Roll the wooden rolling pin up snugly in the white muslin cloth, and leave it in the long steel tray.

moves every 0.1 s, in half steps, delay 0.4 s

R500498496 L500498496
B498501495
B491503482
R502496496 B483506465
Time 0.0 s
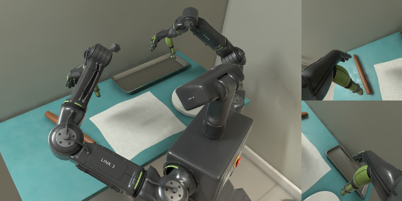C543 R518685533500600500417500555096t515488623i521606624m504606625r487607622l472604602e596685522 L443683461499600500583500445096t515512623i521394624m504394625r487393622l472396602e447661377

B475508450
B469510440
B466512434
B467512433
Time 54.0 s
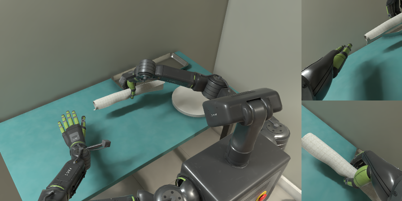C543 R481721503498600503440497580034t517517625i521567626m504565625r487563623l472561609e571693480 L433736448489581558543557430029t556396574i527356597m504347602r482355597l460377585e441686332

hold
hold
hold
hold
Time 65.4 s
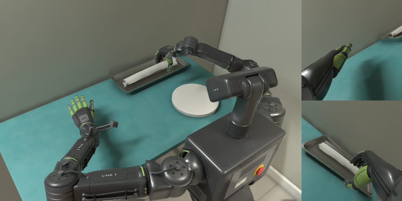C543 R520715549488598513433482572056t515511624i521582625m504582625r488583621l473585609e614697514 L437736473489581558543557430029t556396574i527356597m504347602r482355597l460377585e445686356

hold
hold
hold
hold
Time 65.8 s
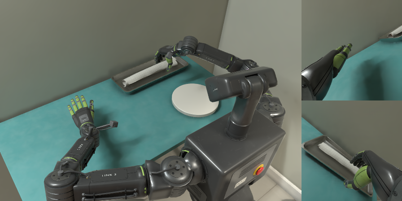C543 R520715550488598513433483572056t515511624i521582625m504582625r488583621l473585609e614697514 L437736473489581558543557430029t556396574i527356597m504347602r482355597l460377585e445686356

hold
hold
hold
hold
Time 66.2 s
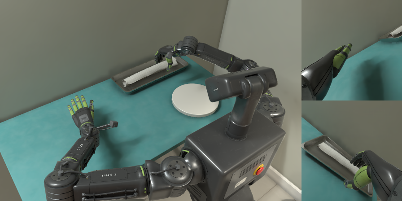C543 R520715550488598513433483572056t515511624i521582625m504582625r488583621l473585609e614697514 L437736473489581558543557430029t556396574i527356597m504347602r482355597l460377585e445686356

done
